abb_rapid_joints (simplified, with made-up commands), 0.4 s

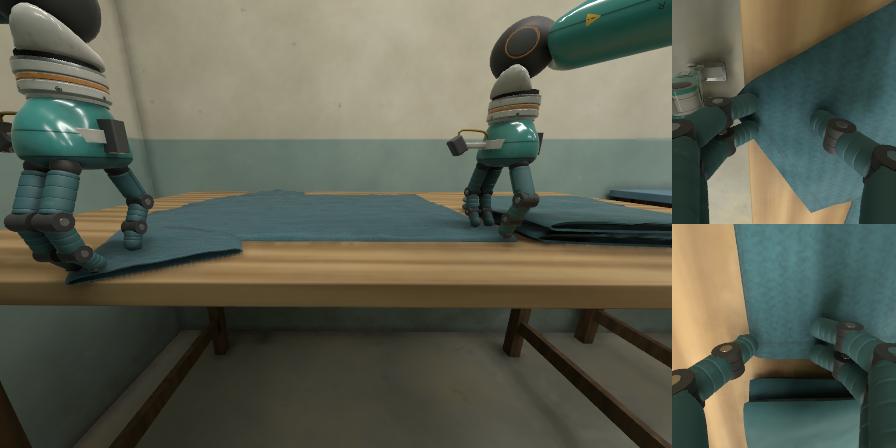R joints 111 76 -76 102 -84 86 -129, 535 -252 25, 0 -1 -100, 100 0 0, 39, tips 0 -29 146, 12 27 147, -12 27 147. L joints 106 89 -72 127 -84 83 63, 425 255 25, 0 0 -100, 100 -1 0, 39, tips 0 29 146, 12 -27 147, -12 -27 147. Torso joints 326. Base. Head 0 15. Camera 182 0 116, 97 0 -26, 0 -100 0
T_ROB_R: MoveAbsJ [111.2,76.2,-76.4,101.8,-84.1,85.8,-128.8], v10, fine, tool0;
T_ROB_R: g_MoveTo 38.9;
T_ROB_R: Set_thumb [0.0,-28.8,145.5];
T_ROB_R: Set_index [11.5,27.3,146.7];
T_ROB_R: Set_middle [-11.5,27.3,146.7];
T_ROB_L: MoveAbsJ [105.7,89.1,-71.6,127.4,-83.9,83.4,63.0], v10, fine, tool0;
T_ROB_L: g_MoveTo 39.1;
T_ROB_L: Set_thumb [0.0,28.8,145.7];
T_ROB_L: Set_index [11.5,-27.3,146.8];
T_ROB_L: Set_middle [-11.5,-27.3,146.8];
Set_torso [326.3];
Set_base [0.0,0.0,0.0];
Set_head [-0.1,14.9];

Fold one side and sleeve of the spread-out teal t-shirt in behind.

T_ROB_R: MoveAbsJ [110.9,76.2,-76.5,101.8,-84.3,85.5,-128.8], v10, fine, tool0;
T_ROB_R: g_MoveTo 38.8;
T_ROB_R: Set_thumb [0.0,-28.5,145.8];
T_ROB_R: Set_index [11.5,27.7,146.8];
T_ROB_R: Set_middle [-11.5,27.7,146.8];
T_ROB_L: MoveAbsJ [105.3,88.9,-71.7,127.4,-84.4,83.0,63.0], v10, fine, tool0;
T_ROB_L: g_MoveTo 39.5;
T_ROB_L: Set_thumb [0.0,29.1,146.0];
T_ROB_L: Set_index [11.5,-27.7,146.9];
T_ROB_L: Set_middle [-11.5,-27.7,146.9];
Set_base [0.3,-0.1,0.0];
Set_head [-0.3,14.9];
